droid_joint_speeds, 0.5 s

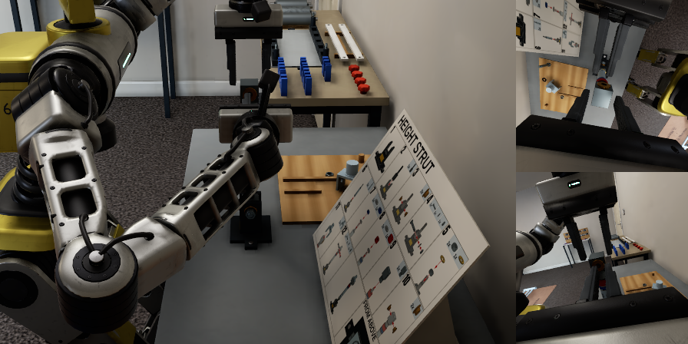R joints 37 64 -43 129 -32 36 -72, 331 -56 292, 1 100 0, 100 -1 0, 12. L joints 126 15 -94 103 -55 89 -4, 322 -6 316, 0 0 -100, -100 1 0, 45. Torso joints 335. Base. Camera 308 -1038 669, 3 89 -46, 100 -3 0

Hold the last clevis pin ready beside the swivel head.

[0.24, -0.29, -0.11, -0.41, -0.11, 0.18, 0.09, 0.73, 0.14, -0.02, -0.08, -0.29, 0.12, 0.11, 0.32, 0.80, -0.001, 0.000, 0.000, 0.000]
